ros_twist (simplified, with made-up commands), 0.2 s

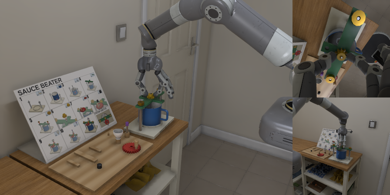R 695 13 175, -5 -3 -100, -88 -46 5, 25, tips 0 -24 176, 30 96 175, 0 24 178, -30 96 176. Camera -42 1059 669, 54 -75 -38, -80 -60 3

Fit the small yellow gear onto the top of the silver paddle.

twist: {linear: {x: 0.000, y: 0.000, z: 0.000}, angular: {x: 0.00, y: 0.00, z: 0.00}}
gripper: {position: 0.038}
thumb: {thumb_x: 0.000, thumb_y: -0.012, thumb_z: 0.000}
index: {index_x: 0.000, index_y: 0.067, index_z: -0.043}
middle: {middle_x: 0.000, middle_y: 0.000, middle_z: 0.000}
ring: {ring_x: 0.000, ring_y: 0.064, ring_z: -0.043}
